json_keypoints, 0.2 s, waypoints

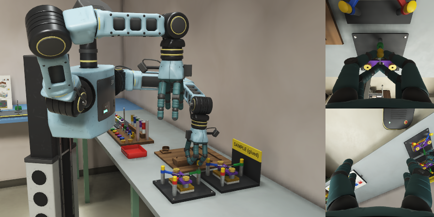R 389 -272 381, 0 0 -100, 0 100 0, 112, tips 19 -66 131, 19 66 131, -19 66 131, -19 -66 131. L 434 80 107, -9 -5 -99, 52 -85 -1, 9, tips 18 13 130, 19 -11 130, -19 -6 128, -19 6 128. Base. Camera 509 -1156 566, -16 97 -20, 99 16 1
{"right": {"points": [389.7, -272.2, 500.8, 389.4, -338.0, 380.7, 389.4, -206.3, 380.8], "thumb": [18.6, -65.9, 131.2], "index": [18.6, 65.7, 131.2], "middle": [-18.6, 65.7, 131.2], "ring": [-18.6, -65.7, 131.2]}, "left": {"points": [445.3, 86.2, 226.1, 441.6, 68.0, 106.7, 426.6, 92.4, 106.9], "thumb": [18.3, 13.4, 130.2], "index": [18.6, -11.4, 130.4], "middle": [-18.6, -5.8, 128.1], "ring": [-18.6, 5.9, 128.1]}, "base": [0.0, 0.0, 0.000]}

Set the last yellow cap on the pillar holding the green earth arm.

{"right": {"points": [389.6, -271.5, 500.9, 389.3, -337.4, 380.9, 389.3, -205.7, 380.9]}, "left": {"points": [445.6, 85.4, 226.2, 440.0, 70.2, 106.9, 429.5, 87.2, 106.9], "thumb": [18.3, 3.8, 126.4], "index": [18.6, 3.3, 123.8], "middle": [-18.6, 3.0, 123.8], "ring": [-18.6, -2.9, 123.8]}, "base": [0.1, -0.1, 0.000]}
